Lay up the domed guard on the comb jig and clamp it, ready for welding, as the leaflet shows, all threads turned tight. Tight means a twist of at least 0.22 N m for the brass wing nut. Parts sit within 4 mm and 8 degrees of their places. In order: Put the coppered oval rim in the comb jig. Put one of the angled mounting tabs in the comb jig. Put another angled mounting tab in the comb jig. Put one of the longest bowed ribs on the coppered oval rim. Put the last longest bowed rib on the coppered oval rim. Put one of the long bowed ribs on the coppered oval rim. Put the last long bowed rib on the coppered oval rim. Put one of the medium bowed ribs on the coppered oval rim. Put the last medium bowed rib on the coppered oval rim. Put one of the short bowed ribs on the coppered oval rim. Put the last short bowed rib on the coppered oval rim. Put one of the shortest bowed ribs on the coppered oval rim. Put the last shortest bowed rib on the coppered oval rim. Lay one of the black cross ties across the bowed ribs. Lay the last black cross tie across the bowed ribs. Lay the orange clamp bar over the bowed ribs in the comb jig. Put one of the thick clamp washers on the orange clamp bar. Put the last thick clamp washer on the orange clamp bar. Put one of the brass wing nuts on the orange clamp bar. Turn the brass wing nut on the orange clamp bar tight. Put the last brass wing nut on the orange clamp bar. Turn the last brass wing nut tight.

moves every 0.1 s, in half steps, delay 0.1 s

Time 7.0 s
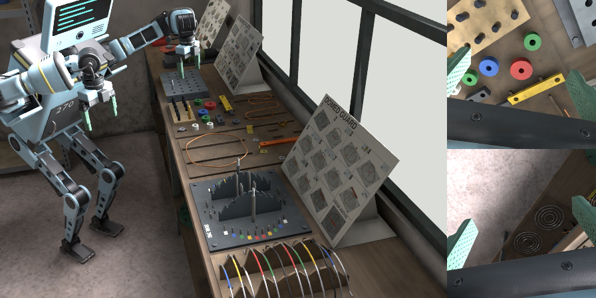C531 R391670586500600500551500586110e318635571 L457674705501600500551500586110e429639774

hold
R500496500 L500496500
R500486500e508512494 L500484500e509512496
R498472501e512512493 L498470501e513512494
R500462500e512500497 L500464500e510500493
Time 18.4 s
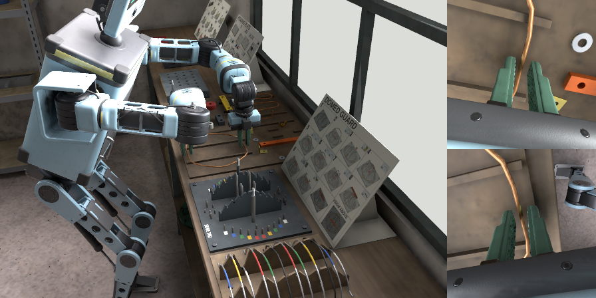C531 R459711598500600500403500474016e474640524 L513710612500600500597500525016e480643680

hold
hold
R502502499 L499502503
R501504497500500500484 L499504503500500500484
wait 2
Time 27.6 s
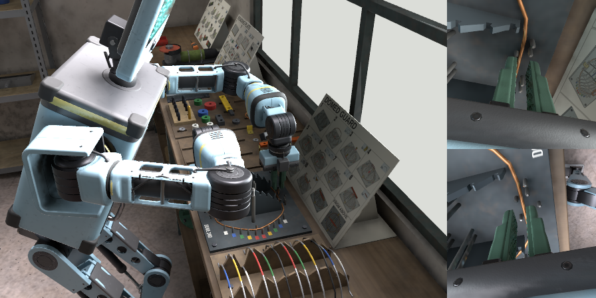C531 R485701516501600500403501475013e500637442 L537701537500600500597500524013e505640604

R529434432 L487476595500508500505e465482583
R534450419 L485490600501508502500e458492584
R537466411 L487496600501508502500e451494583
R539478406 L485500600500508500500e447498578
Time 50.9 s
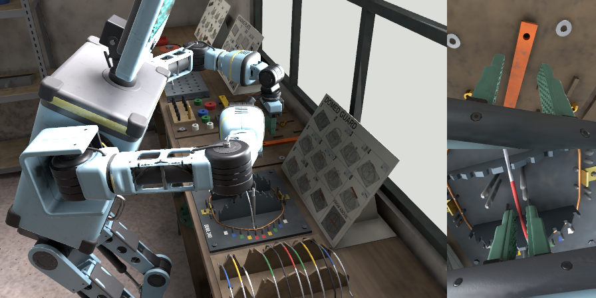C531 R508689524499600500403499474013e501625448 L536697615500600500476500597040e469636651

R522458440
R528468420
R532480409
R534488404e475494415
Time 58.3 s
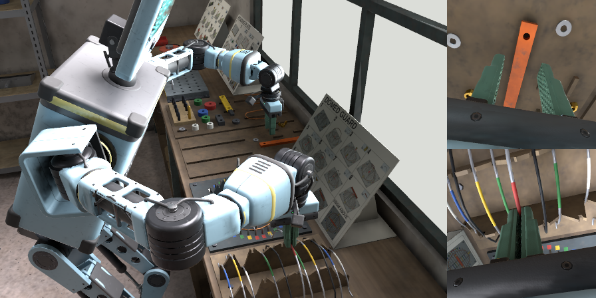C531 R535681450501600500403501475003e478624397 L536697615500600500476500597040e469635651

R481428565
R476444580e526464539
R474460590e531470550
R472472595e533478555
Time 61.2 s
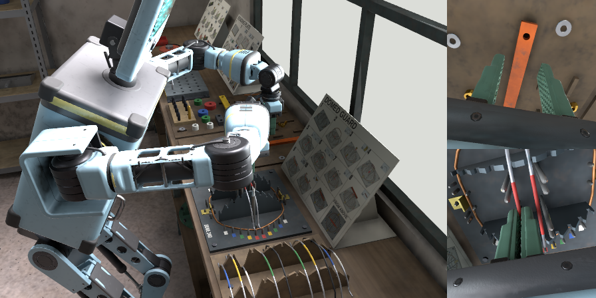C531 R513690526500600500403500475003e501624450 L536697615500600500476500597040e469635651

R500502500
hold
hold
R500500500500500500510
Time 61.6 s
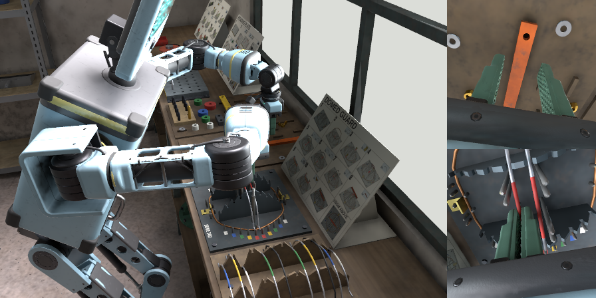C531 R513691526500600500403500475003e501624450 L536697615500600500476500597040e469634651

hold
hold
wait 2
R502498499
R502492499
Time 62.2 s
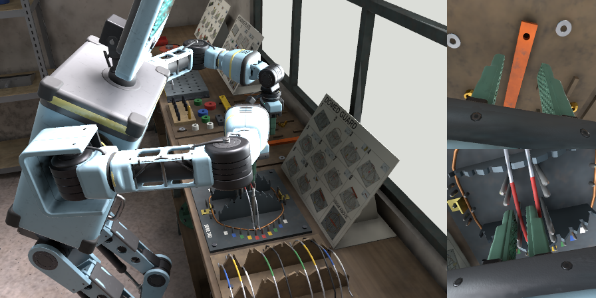C531 R513691526500600500403500475013e501624450 L536697615500600500476500597040e469634651

R502480499
R499466492
R495458463
R493460429
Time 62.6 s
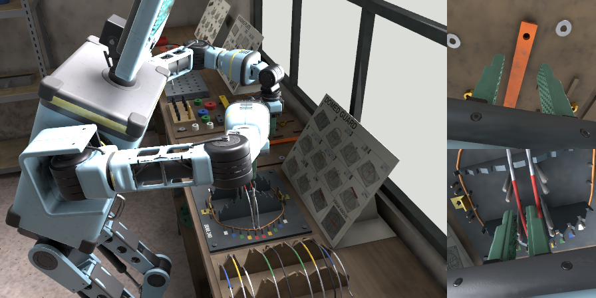C531 R513687525500600500403500475013e501622449 L536697615500600500476500597040e469634651

R490470408e483480411
R488480398e475482404
R486488395e468492398
R487492392e461494401
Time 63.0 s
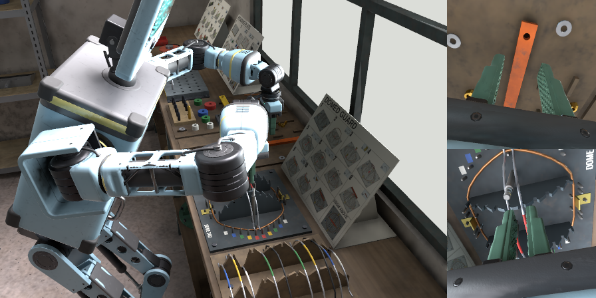C531 R511680507500600500403500475013e497618431 L537697615500600500476500597040e469634651

R487496392498500501500
R488496394
R485504393
R488502394
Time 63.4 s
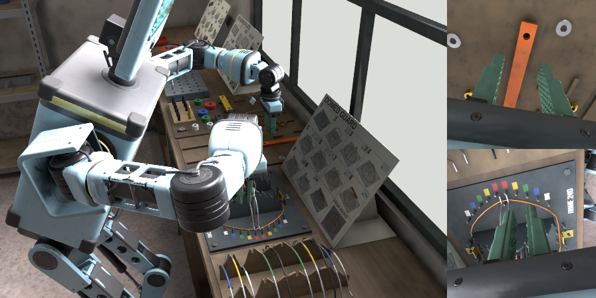C531 R508679483500600500403500475013e487618409 L536697615500600500476500597040e469634651

R488504394e430508421
R488508394e422506423
R488512394
R488518398
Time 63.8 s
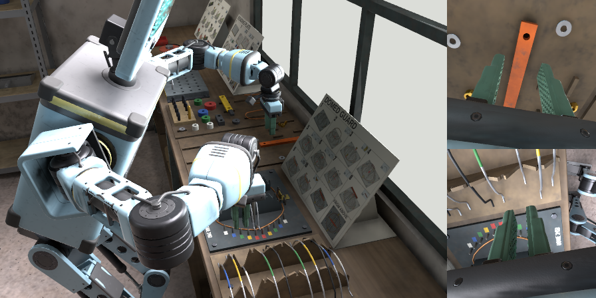C531 R506680460500600500403500475013e471620391 L536697615500600500476500597040e469635651

R490530419
R494540441
R498540470
R500536489
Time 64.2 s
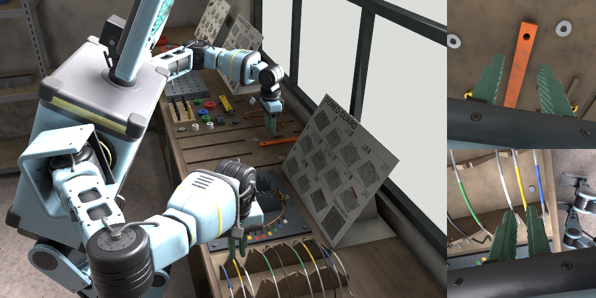C531 R504686442500600500403500474013e457625380 L536697615500600500476500597040e469635651

R500534500
R500534500
R500522500
Re503494503
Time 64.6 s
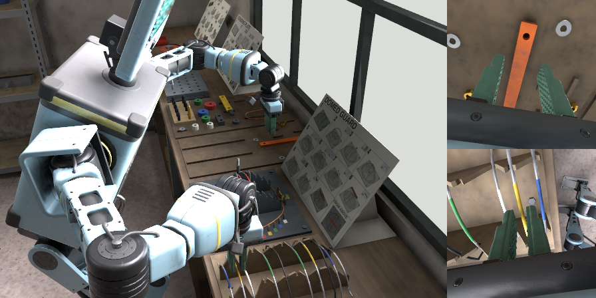C531 R503694441500600500403500475013e457629380 L536697615500600500476500597040e469635651

hold
hold
hold
R499500503500500500487
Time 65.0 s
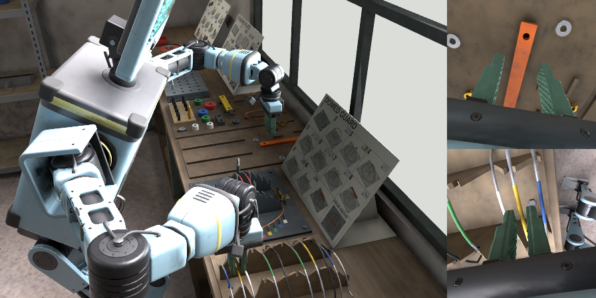C531 R503695441500600500403500475013e457628380 L536697615500600500476500597040e469635651

hold
hold
hold
R500498500
R500482500
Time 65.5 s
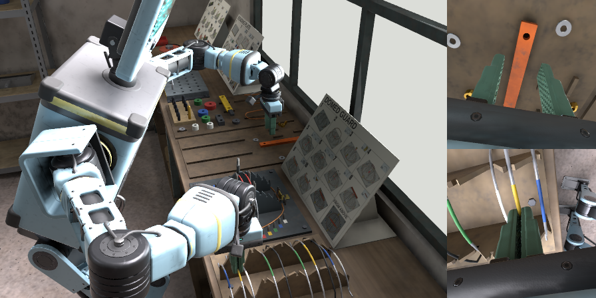C531 R503695441500600500403500475003e457628380 L536697615500600500476500597040e469635651

R499462503
R499440518
R500426539
R501432567
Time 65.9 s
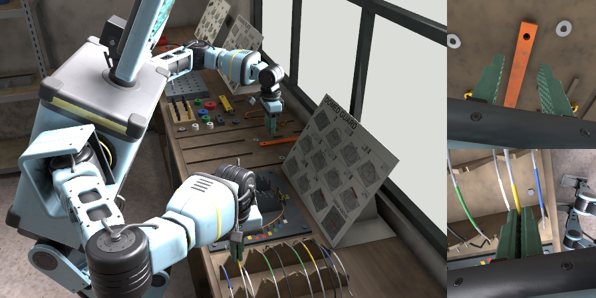C531 R503685444500600500403500475003e457625380 L536697615500600500476500597040e469635651

R501446587e567464547
R501462600e573464562
R501474607e574468568
R500486609
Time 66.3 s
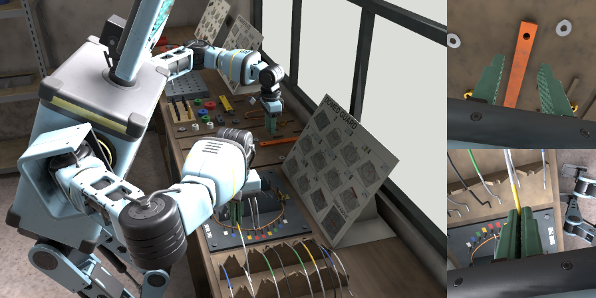C531 R503674463500600499403500475003e470618390 L536697615500600500476500597040e469634651

R500492609
R499498607
R502500608e557486595
R502500608e550486598
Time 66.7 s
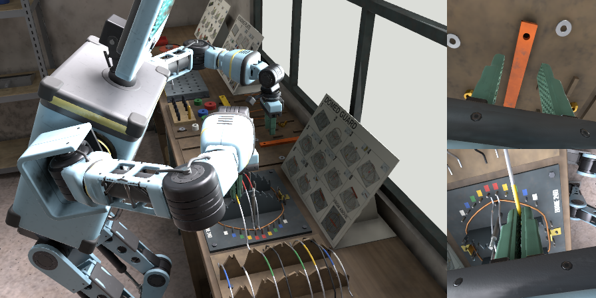C531 R503673487500600499403499475003e486614409 L536697615500600500476500597040e469634651

R500502609e544494599
R499510607e537502599
R501522602e530508598
R502542589e523520586
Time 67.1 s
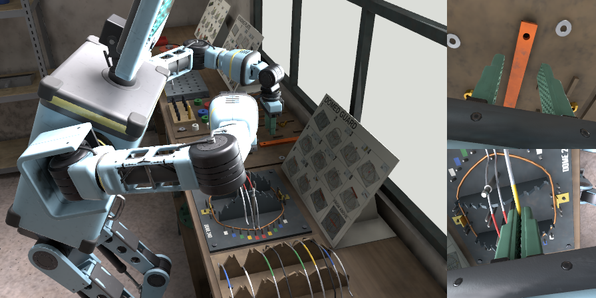C531 R503674510500600499403500475003e496613431 L536697615500600500476500597040e469634651

R500558570
R500554539
R500544515
R501524502
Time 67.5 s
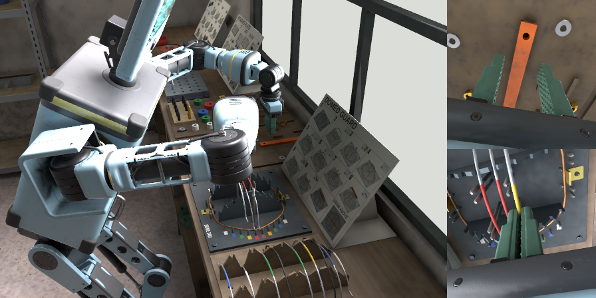C531 R503685523500600499403500475003e500618447 L536697615500600500476500597040e469635651

R502508499
hold
hold
R499508498
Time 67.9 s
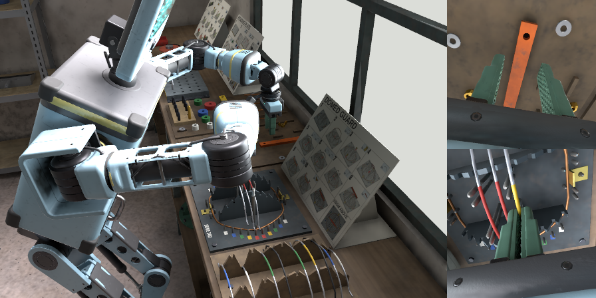C531 R503687523500600500403500475003e500620447 L536697615500600500476500597040e469635651

R497514499
R497518499
R500518500
R500518500
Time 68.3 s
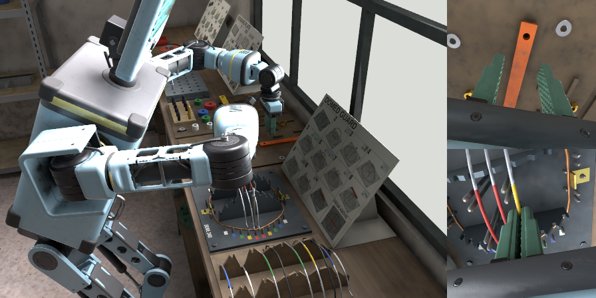C531 R503690523500600500403500475003e500622447 L536697615500600500476500597040e469635651

R500516500
hold
R500502500
hold
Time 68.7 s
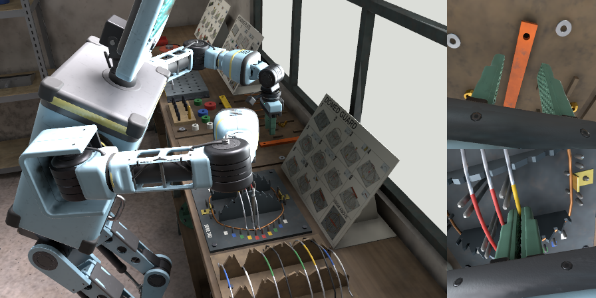C531 R503693523500600500403500475003e501624447 L536697615500600500476500597040e469635651

hold
R500500500500500500510
hold
hold
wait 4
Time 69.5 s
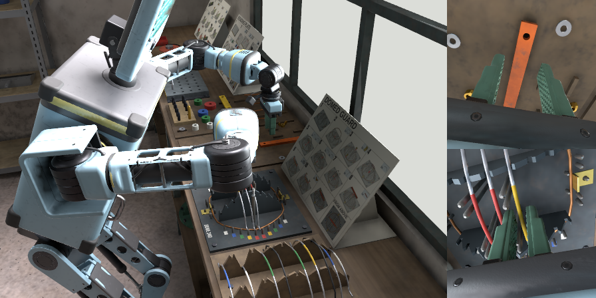C531 R503693523500600500403500475013e501624447 L536697615500600500476500597040e469635651

R497496499
R497486499
R499472498
R509460485e495470483
R525452458
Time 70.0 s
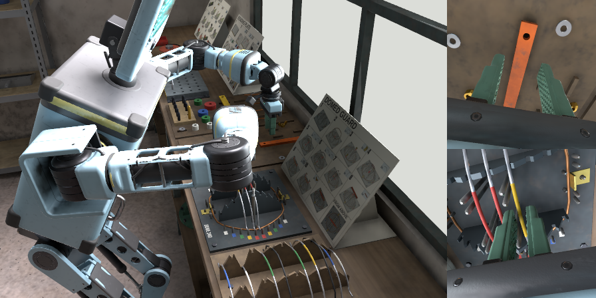C531 R503690523500600500403500475013e500622447 L536697615500600500476500597040e469635651

R541454434
R550468419
R555480412
R556490410
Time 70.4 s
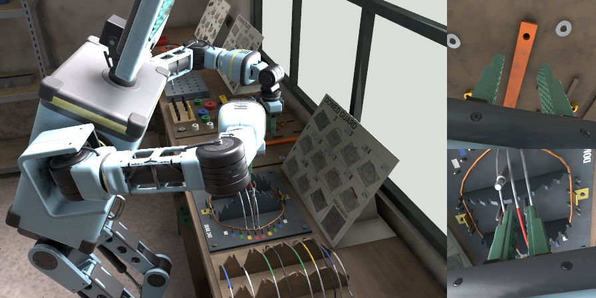C531 R511681510500600500403500475013e498617434 L536697615500600500476500597040e469635651

R555494408e476502430
R557498407500500500500e475502439
R558498409e477506447
R556500410e477506453
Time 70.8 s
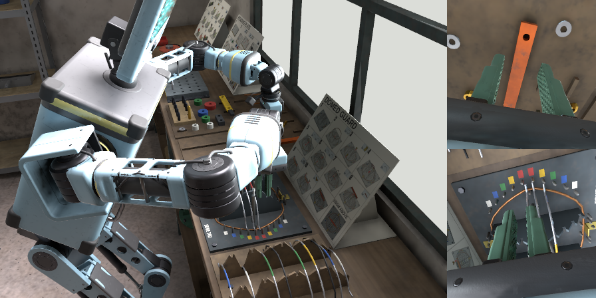C531 R523679490500600500403500475013e493618419 L536697615500600500476500597040e469635651

R556506410e476508456
R556506410e479510463
R556512410e483508471
R554520410500502500500
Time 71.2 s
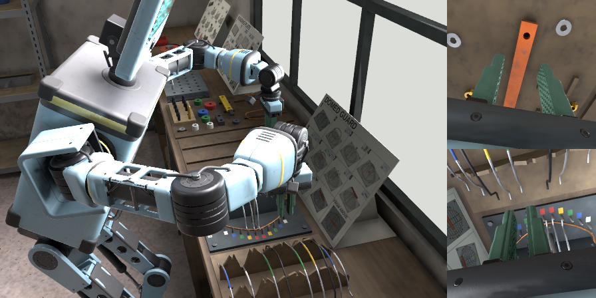C531 R536680470500600501403500474013e488619410 L537697615501600500476500597040e469634651

R549524424
R538536442
R522540466
R509538485
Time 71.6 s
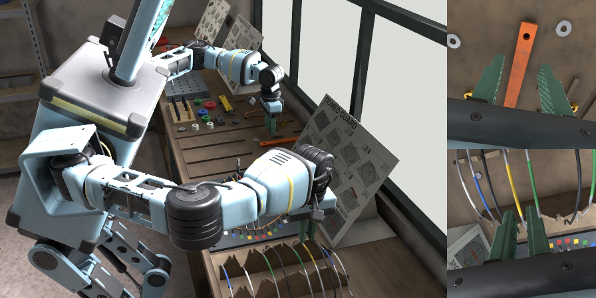C531 R546686454499600501403500475013e486624406 L536697615500600500476500597040e469635651

R501536497
R501536502
R501528502
R500514500
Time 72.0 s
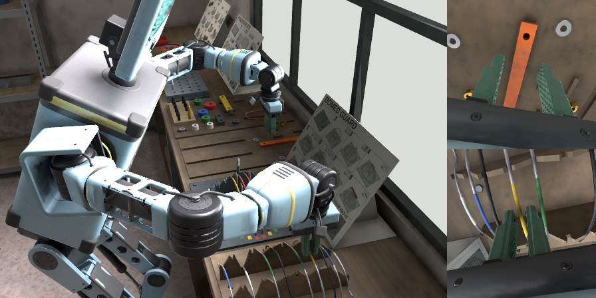C531 R547694452500600501403500475013e486628406 L536697615500600500476500597040e469635651

hold
hold
R501498502
R501496502500500500487
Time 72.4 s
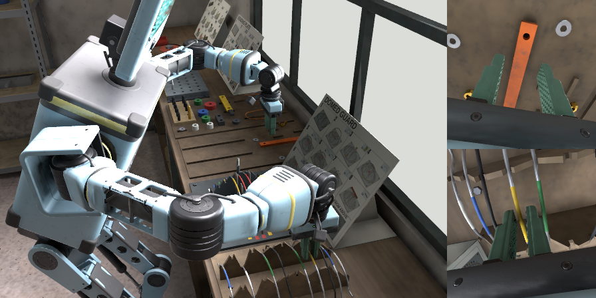C531 R547696452500600500403500475013e486629406 L536697615500600500476500597040e469635651

R501496502
hold
hold
R500496500
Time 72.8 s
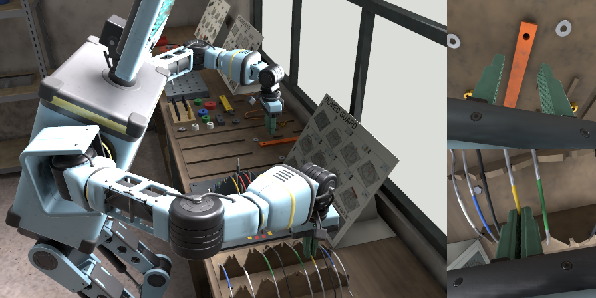C531 R547695452500600500403500475003e486629406 L536697615500600500476500597040e469635651

R500482500
R499462503e497476499
R494438516e499466503
R486422532e501460508
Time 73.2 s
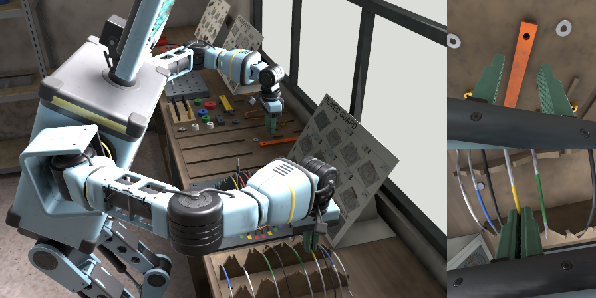C531 R547689453500600501403500475003e486626406 L537697615500600500476500597040e469634651

R477424556e509460520
R470436576e512464527
R463456590
R460470598
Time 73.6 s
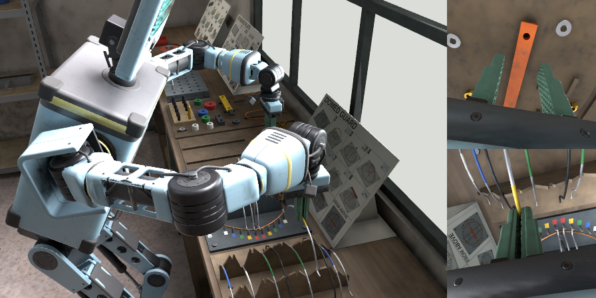C531 R542674466500600500403500475003e487618410 L536697615500600500476500597040e469635651

R461480600500498500500
R459490601e525484557
R460496603e525486561
R460500603e523490566
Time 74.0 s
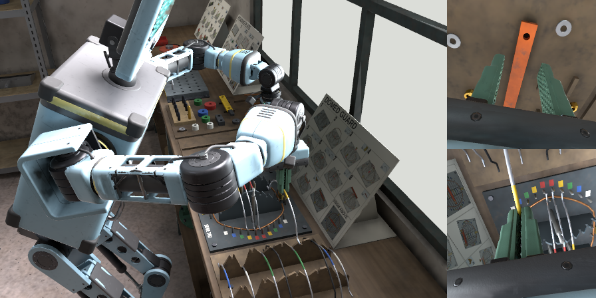C531 R533670488500600500403500475003e492614420 L537697615500600500476500597040e469635651

R459504601e523494571
R459502601e520496574
R459514601e518502580
R461528596
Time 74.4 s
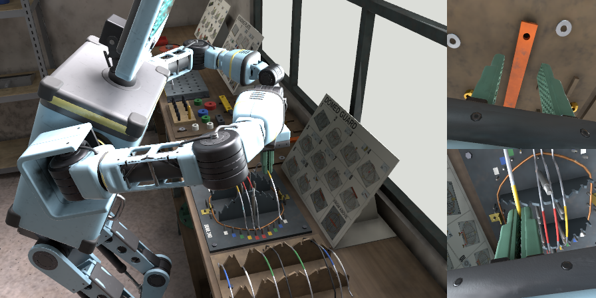C531 R524671511500600500403500475003e497613436 L536697615500600500476500597040e469634651

R469550579
R478566558
R488562532500500500500
R495546513
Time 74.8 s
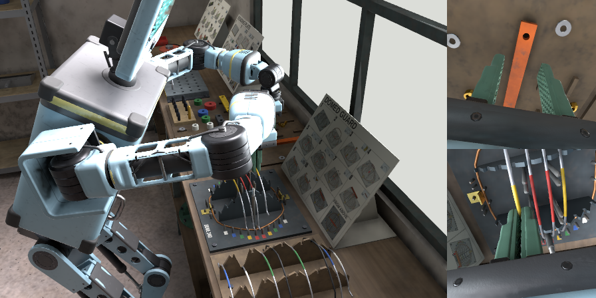C531 R518683526500600500403500475003e500618450 L536697615500600500476500597040e469635651

R497524503
hold
hold
hold
R502508499e499498498
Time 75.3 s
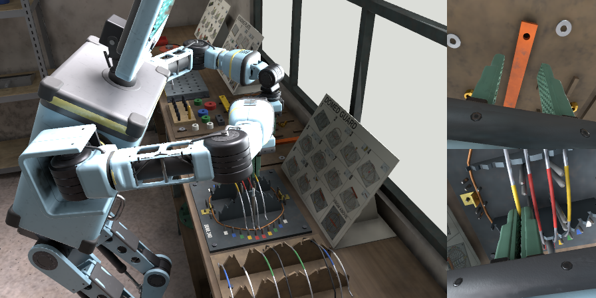C531 R517687527500600500403500475003e501621452 L536697615500600500476500597040e469635651

R504516498e500502500
R504518498
R502518499
R500518500
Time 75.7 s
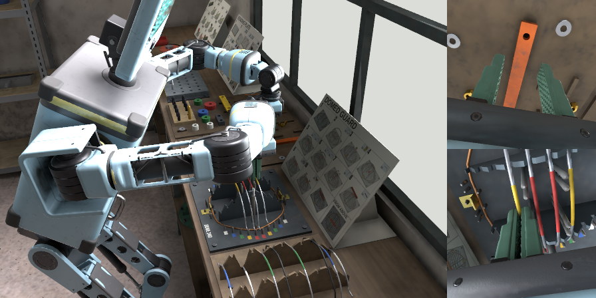C531 R518690527500600500403500475003e501622452 L536697615500600500476500597040e469635651

R499518498
hold
hold
hold
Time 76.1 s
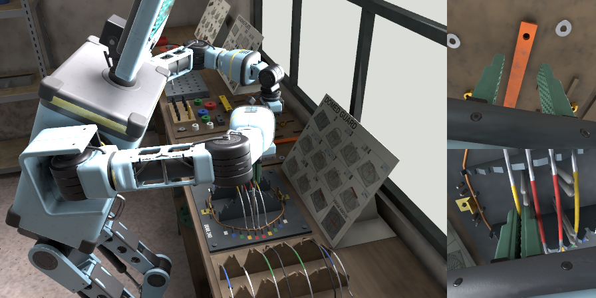C531 R518693527500600500403500474003e501624452 L536697615500600500476500597040e469635651

R500500500498500501510
hold
hold
hold
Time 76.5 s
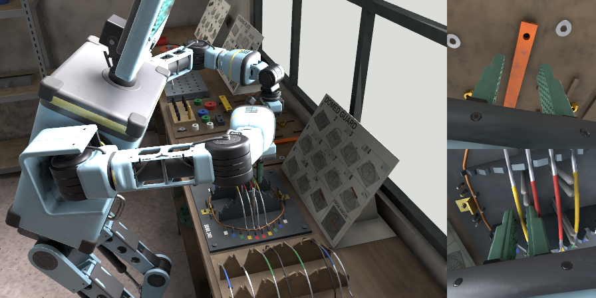C531 R518693527500600500403499474013e501624453 L536697615500600500476500597040e469635651

R502500499
R502496499
R502486499
R502472499
R501458482
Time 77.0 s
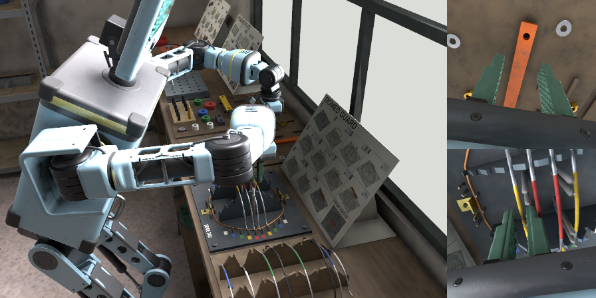C531 R518692527500600500403499474013e501623453 L536697615500600500476500597040e469635651

R503450453e493468449
R505454423e488468422
R506466404e483480407
R504480395e477486403
